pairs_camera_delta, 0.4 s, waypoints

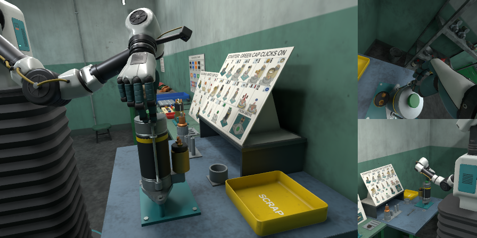R -61 -9 481, 10 97 24, -9 25 -97, 17, tips 16 31 124, 24 63 125, 6 62 125, -10 40 66, -21 39 60. Base. Camera 361, -7 -96 -25

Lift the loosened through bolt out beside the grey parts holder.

position x=+1 y=+1 z=+0 rotation rx=+0.0 ry=-0.2 rz=+0.1 grip=-11 thumb thumb_x=+0 thumb_y=+6 thumb_z=+0 index index_x=+0 index_y=-6 index_z=+0 middle middle_x=+0 middle_y=-6 middle_z=+0 little little_x=+0 little_y=+0 little_z=+0 | base forward=+0 left=+0 turn_left=+0.0
